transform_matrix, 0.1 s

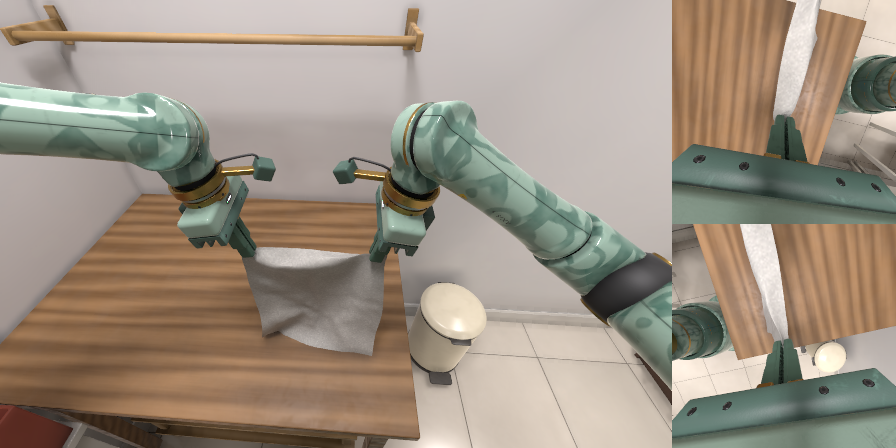R 458 -67 301, 9 19 -98, 99 -6 8, 2. L 466 145 303, 7 -21 -98, -100 6 -8, 2. Base. Head 0 43. Camera 154 0 647, 73 0 -68, 0 -100 0
right matrix: 0.040 0.995 0.092 0.458 0.981 -0.056 0.186 -0.067 0.191 0.083 -0.978 0.301; gripper: 0.002
left matrix: -0.072 -0.995 0.067 0.466 -0.976 0.057 -0.212 0.145 0.207 -0.081 -0.975 0.303; gripper: 0.002
base: 0.000 0.000 0.000
head: -0.001 0.750

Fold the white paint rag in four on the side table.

right matrix: 0.038 0.994 0.100 0.454 0.981 -0.056 0.186 -0.067 0.191 0.091 -0.977 0.332; gripper: 0.003
left matrix: -0.074 -0.994 0.075 0.463 -0.976 0.057 -0.212 0.146 0.207 -0.089 -0.974 0.333; gripper: 0.003
